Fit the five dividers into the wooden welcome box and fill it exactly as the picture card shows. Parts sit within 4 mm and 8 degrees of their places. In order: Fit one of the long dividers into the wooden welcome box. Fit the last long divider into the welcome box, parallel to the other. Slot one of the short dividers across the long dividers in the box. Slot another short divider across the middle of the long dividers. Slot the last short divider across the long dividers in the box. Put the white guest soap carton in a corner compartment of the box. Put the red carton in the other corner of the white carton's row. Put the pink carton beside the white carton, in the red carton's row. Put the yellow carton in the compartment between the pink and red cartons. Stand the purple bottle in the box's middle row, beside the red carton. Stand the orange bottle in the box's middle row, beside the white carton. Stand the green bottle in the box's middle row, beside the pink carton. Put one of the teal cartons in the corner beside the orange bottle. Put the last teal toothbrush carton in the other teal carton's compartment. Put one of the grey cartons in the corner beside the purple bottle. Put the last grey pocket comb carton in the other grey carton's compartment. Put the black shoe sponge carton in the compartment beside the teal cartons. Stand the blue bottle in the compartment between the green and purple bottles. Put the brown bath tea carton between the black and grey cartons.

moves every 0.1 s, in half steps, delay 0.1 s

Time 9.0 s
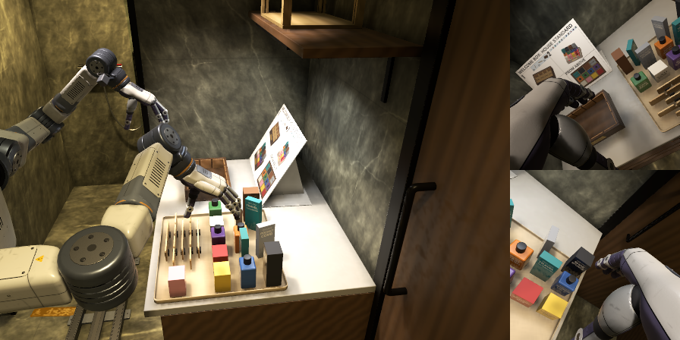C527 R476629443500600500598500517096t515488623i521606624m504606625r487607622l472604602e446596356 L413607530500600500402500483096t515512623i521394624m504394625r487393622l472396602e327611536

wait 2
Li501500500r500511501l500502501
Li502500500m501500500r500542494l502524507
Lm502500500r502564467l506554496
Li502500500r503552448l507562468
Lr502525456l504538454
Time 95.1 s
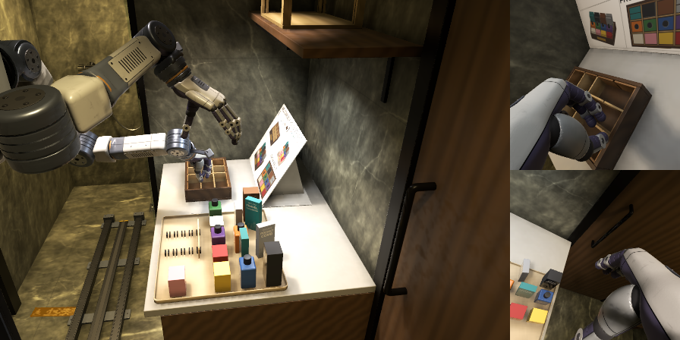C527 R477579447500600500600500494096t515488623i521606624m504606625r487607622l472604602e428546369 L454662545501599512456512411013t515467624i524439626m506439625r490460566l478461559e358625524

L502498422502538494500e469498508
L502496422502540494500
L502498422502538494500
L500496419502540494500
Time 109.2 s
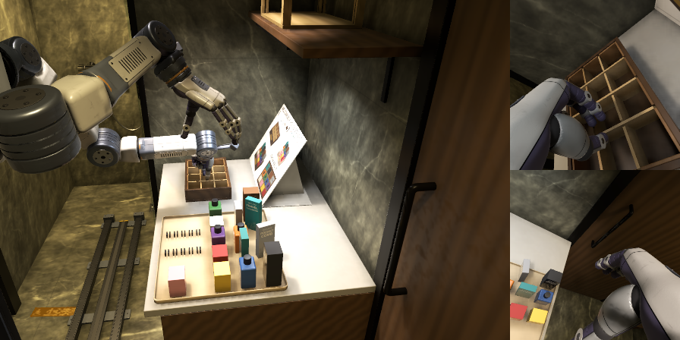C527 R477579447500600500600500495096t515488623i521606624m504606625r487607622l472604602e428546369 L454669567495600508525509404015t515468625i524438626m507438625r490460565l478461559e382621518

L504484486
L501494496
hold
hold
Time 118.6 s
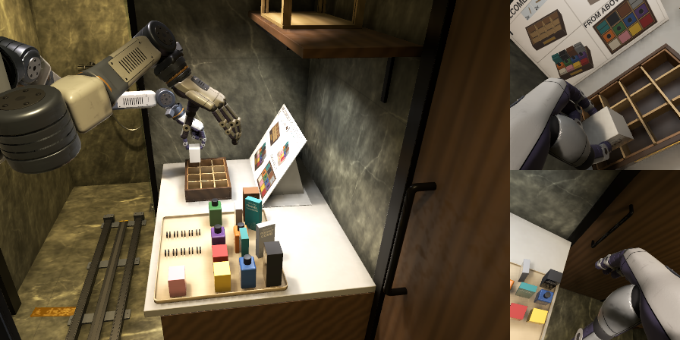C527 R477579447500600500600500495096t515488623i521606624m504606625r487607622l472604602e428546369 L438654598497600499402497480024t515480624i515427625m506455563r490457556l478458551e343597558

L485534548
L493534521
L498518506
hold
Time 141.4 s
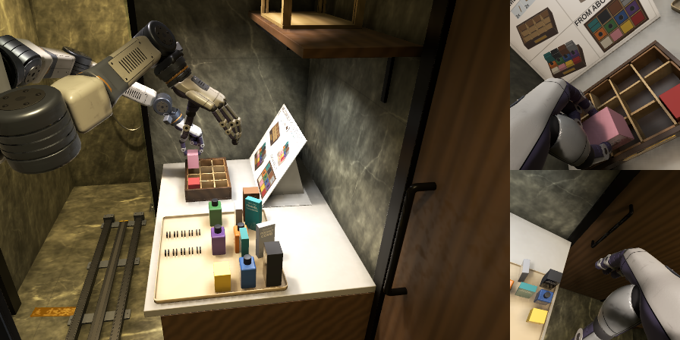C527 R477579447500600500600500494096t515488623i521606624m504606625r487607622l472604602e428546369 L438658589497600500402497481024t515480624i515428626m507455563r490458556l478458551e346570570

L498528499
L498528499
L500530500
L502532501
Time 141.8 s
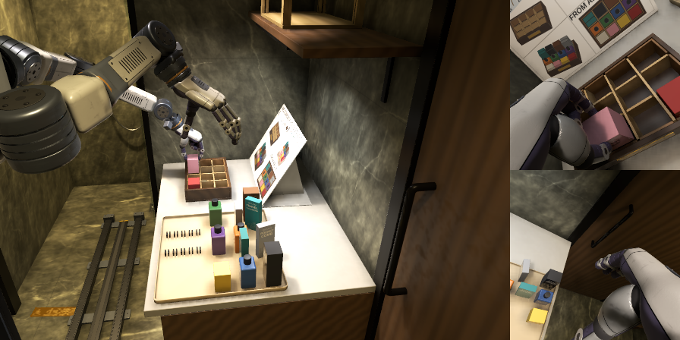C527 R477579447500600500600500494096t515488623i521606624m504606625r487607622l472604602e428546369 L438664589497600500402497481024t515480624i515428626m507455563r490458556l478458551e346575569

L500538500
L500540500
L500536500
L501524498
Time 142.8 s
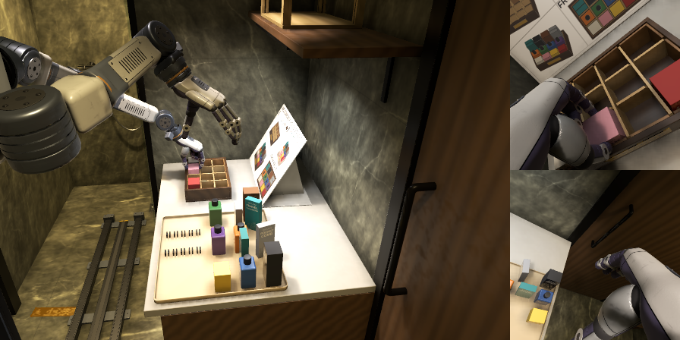C527 R477579447500600500600500495096t515488623i521606624m504606625r487607622l472604602e428546369 L438673589497600500402497481024t515481624i515428626m507455563r490458556l478458551e348584565

Lt501500500i500501500
Lt500502500i500498500
Lt500504500i500496500
Lt500506500i500492500m500501503r500501502l500501502
Lm500501507r500503503l500501504
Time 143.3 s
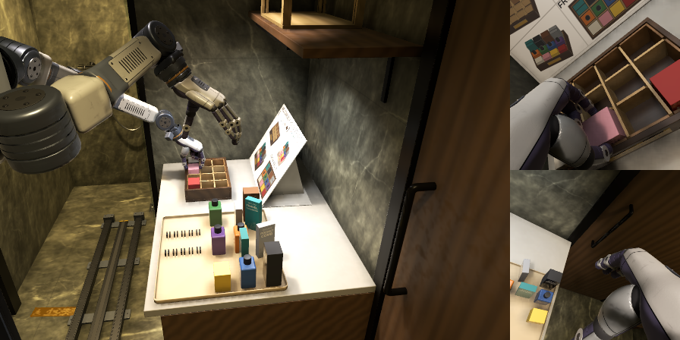C527 R477579447500600500600500494096t515488623i521606624m504606625r487607622l472604602e428546369 L438673589497600500402497481031t515485624i515423626m507455563r490458556l478459552e348584565

Lt500502500i500497500m500502507r500502506l500501503
Lm500501507r500501504l501501505
L500488500t500499500m500500505r500500503
L499464502r500500502l501501504
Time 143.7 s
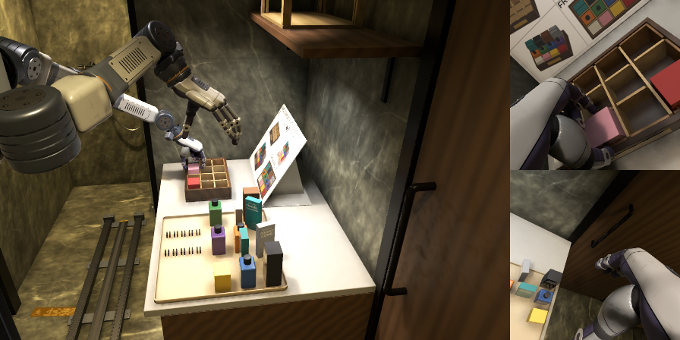C527 R477579447500600500600500494096t515488623i521606624m504606625r487607622l472604602e428546369 L438672589497600500402497481034t515487624i515420626m507457572r490460562l479460557e347583566

L503442490r500500502l500500502
L508432469r500500502e499420527
L516440438r500500502l500500501e501436519
L525458411r500500502
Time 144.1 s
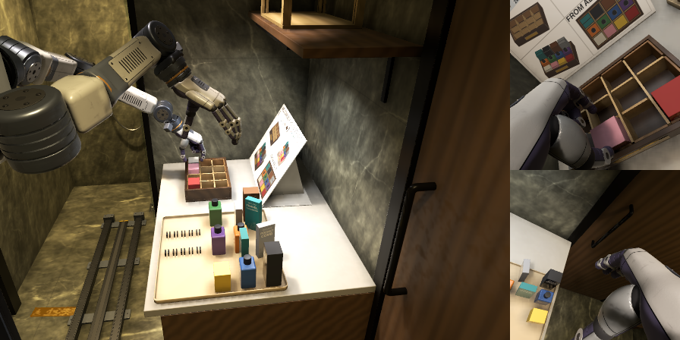C527 R476579447500600500600500495096t515488623i521606624m504606625r487607622l472604602e428546369 L440660583497600500402497481033t515487624i515420626m507456574r490460564l478460559e347570570

L529480398499500498500
L532490393
L533494389
L534496385501500498500
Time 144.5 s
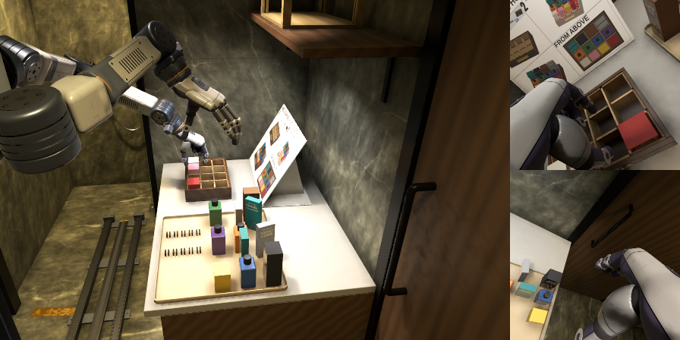C527 R477579447500600500600500494096t515488623i521606624m504606625r487607622l472604602e428546369 L446657562498600499402498481033t515487624i515420626m507456574r490460566l479461560e346578568

L532498384
L532498384501500498500
L532496386
L532496384501500498500
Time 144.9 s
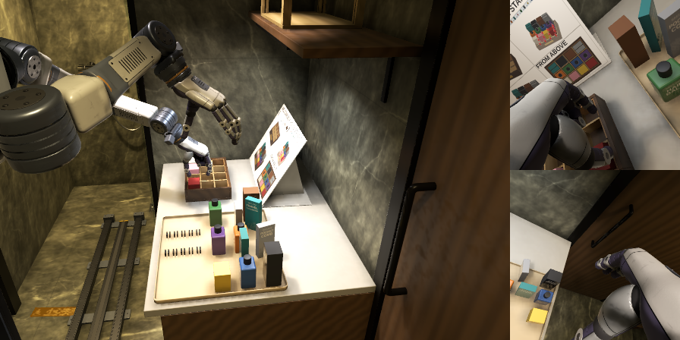C527 R477579447500600500600500494096t515488623i521606624m504606625r487607622l472604602e428546369 L452657540499600500402499481033t515487624i515420626m507456574r490460566l479461560e351593560

L532498386
L532498386
L532498386501500498500
L534496387
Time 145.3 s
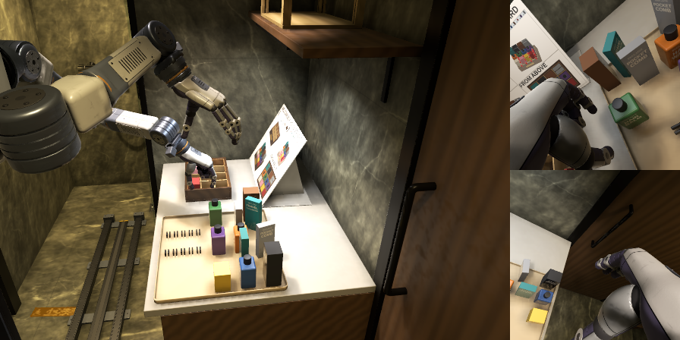C527 R477579447500600500600500494096t515488623i521606624m504606625r487607622l472604602e428546369 L459656517500600501402500481033t515487624i515420626m507456574r490460566l479461560e360607549

L532498386
L532496386
L532498386499500498500
L531498388
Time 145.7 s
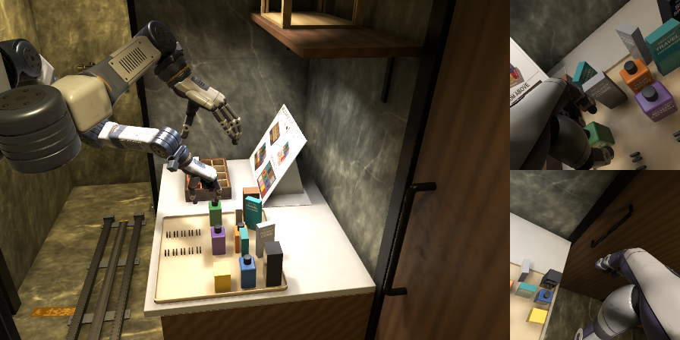C527 R477579447500600500600500494096t515488623i521606624m504606625r487607622l472604602e428546369 L465655494501600501402501481033t515487624i515420626m507456574r490460566l479461560e370617534

L532498386e556528420
L532496386501500498500e557520418
L532496386e555516415
L532498386501498498500e552512410
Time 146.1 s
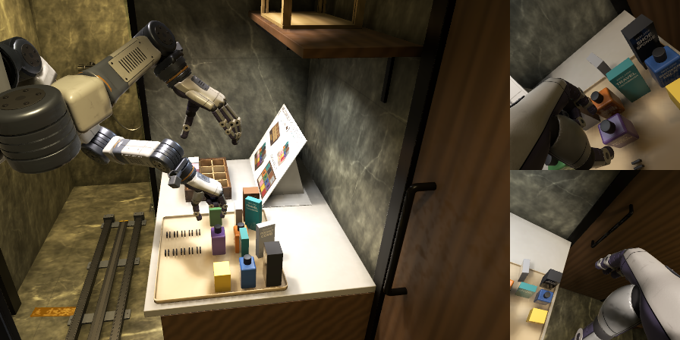C527 R477579447500600500600500494096t515488623i521606624m504606625r487607622l472604602e428546369 L472655472502600500402502481033t515487624i515420626m507456574r490460566l479461560e381622517

L531500388
L531504390501500498500
L528516402
L522536423
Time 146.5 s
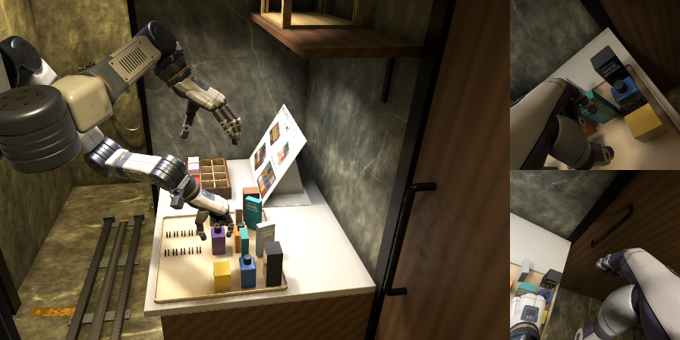C527 R477579447500600500600500494096t515488623i521606624m504606625r487607622l472604602e428546369 L478656450503600501402503480033t515487624i515420626m507456574r490460566l479461560e390622500

L513550450
L506552477
L502540494
L499522502
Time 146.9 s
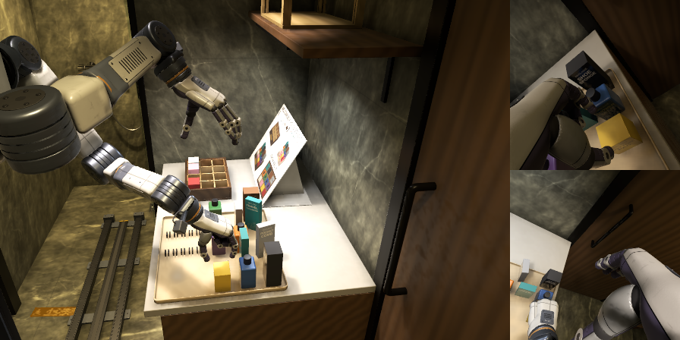C527 R477579447500600500600500494096t515488623i521606624m504606625r487607622l472604602e428546369 L480665443503600501402503480033t515487624i515420626m507456574r490460566l479461560e391623493

hold
hold
hold
L502506501502500494500
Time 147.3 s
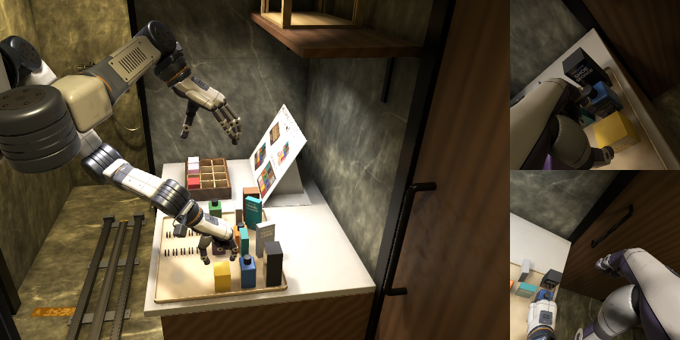C527 R477579447500600500600500495096t515488623i521606624m504606625r487607622l472604602e428546369 L480666443503600501402503480033t515487624i515420626m507456574r490460566l479461560e391623493

L504514499501500488500
L504526501501500488500
L502532501502500492500
L500532500
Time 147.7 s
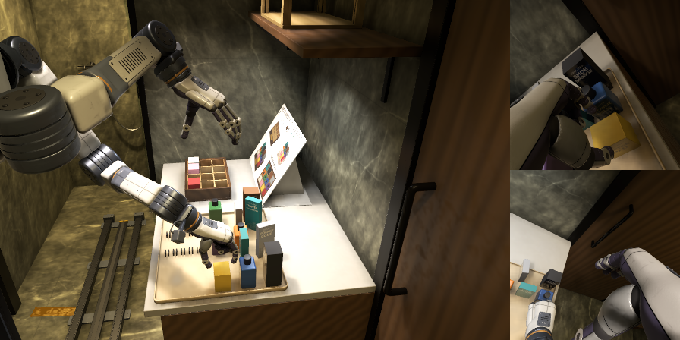C527 R477579447500600500600500495096t515488623i521606624m504606625r487607622l472604602e428546369 L481670444510599502402510480033t515487624i515420626m507456574r490460566l479461560e389624493

L501530498501500498500
L501520498
hold
hold
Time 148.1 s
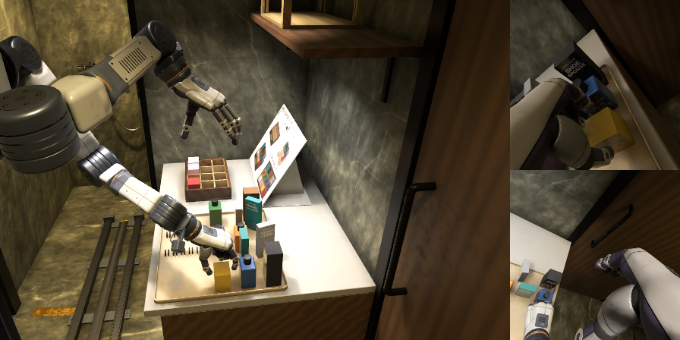C527 R477579447500600500600500494096t515488623i521606624m504606625r487607622l472604602e428546369 L481675443511599502403511481033t515487624i515420626m507456574r490460566l479461560e388625492

hold
Lt500495500i500505500
hold
Lt500495500i500505500
Lt500496500i500506500
Lt500496500i500506500
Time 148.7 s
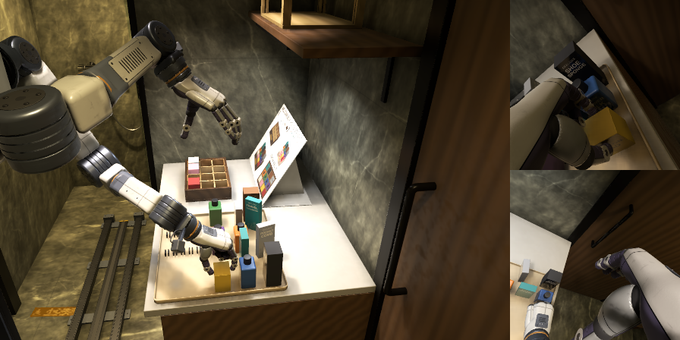C527 R477579447500600500600500494096t515488623i521606624m504606625r487607622l472604602e428546369 L481675443511599502403511480026t515482625i515425626m507456574r490460566l479461560e388625492

Lt500499500i500503500
Lt500494499i501506499m500500499r500499499l500500499
Lt501490498i502510498m500500497r500500497l501500497
L500488500t501488498i502512497e506496510
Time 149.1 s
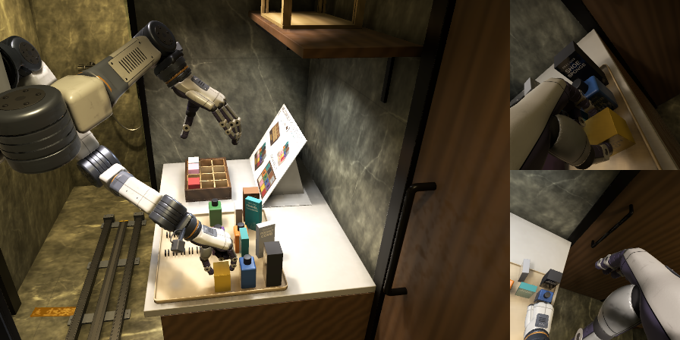C527 R477579447500600500600500494096t515488623i521606624m504606625r487607622l472604602e428546369 L481674443511599502403511480024t515481625i515427626m507456572r490460565l479461559e388625492

L500466500t501486497i501513497m500500497r500500497
L501438502m500500497r500500497l501500498
L499416502t501487498m500500497l500500498
L495408517m500500497r500500497l500500498e511490528
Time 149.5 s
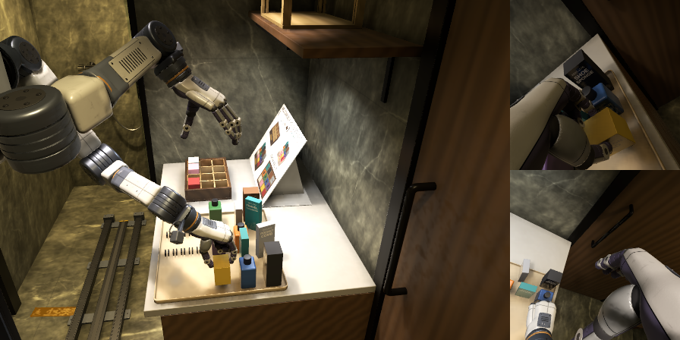C527 R477579447500600500600500495096t515488623i521606624m504606625r487607622l472604602e428546369 L481664444511599502403511480023t515481624i515428625m507456568r490460561l479461556e390624495

L487414542m500500497r500500497l500500498e509488552
L477436571e493490573
L472458592m500500497r500499498l500499498
L468478605
